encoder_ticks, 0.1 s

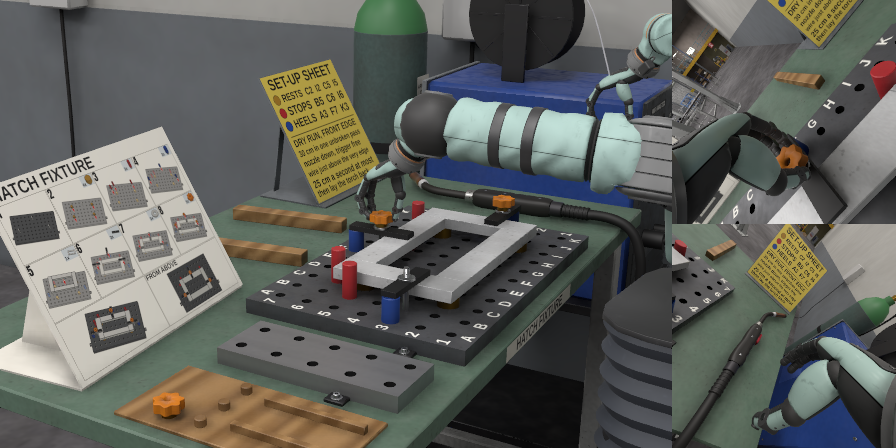R joints 31 130 -36 122 110 -38 42, 412 -440 186, 0 0 -100, 100 -8 0, 64, tips 13 1 104, 18 78 105, 3 77 105. L joints 96 37 -88 81 81 -76 100, 616 51 75, 0 1 -100, -100 -5 0, 29, tips 20 -19 104, 20 -61 105, 2 -61 105. Torso joints 251. Base. Camera -351 1454 623, 58 -75 -32, -79 -61 0
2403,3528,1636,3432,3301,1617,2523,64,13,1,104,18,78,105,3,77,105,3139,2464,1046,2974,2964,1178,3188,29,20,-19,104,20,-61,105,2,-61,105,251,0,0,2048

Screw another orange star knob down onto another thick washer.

2404,3528,1634,3432,3302,1618,2521,64,13,0,104,18,78,105,3,77,105,3104,2504,1086,2985,2961,1302,2929,13,14,-54,88,17,-41,99,5,-43,98,251,0,0,2048
